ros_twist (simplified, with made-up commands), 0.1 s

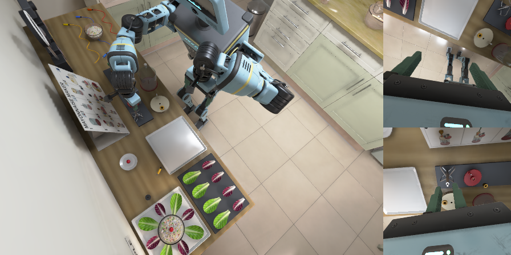R 605 10 1011, 0 -1 -100, -1 -100 1, 25. L 412 240 1183, 0 0 -100, 0 -100 0, 110. Base. Camera 774 470 1819, -34 -20 -92, -70 71 10

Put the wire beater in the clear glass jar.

right_twist: {linear: {x: -0.001, y: 0.000, z: -0.064}, angular: {x: -0.01, y: 0.02, z: 0.09}}
right_gripper: {position: 0.025}
left_twist: {linear: {x: 0.000, y: 0.000, z: 0.000}, angular: {x: 0.00, y: 0.00, z: 0.00}}
left_gripper: {position: 0.110}
cmd_vel: {linear: {x: 0.000, y: 0.000}, angular: {z: 0.00}}
